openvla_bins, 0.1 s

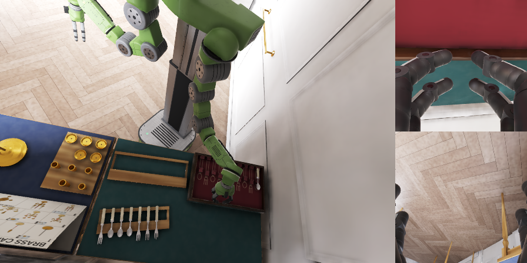R -687 -595 1061, -49 25 84, 28 95 -12, 126, tips 18 -74 147, 18 74 147, -18 74 147, -18 -74 147. L 121 354 982, -11 71 70, 99 9 7, 20, tips 18 18 147, 18 -18 146, -18 -17 147, -18 18 147. Base. Camera 1100, 22 -42 -88

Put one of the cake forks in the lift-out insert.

128 128 128 128 128 128 255 128 128 128 128 128 128 128 128 128 128 128 128 111 134 123 128 126 127 41 128 128 128 128 128 128 128 128 128 128 128 128 128 128 128
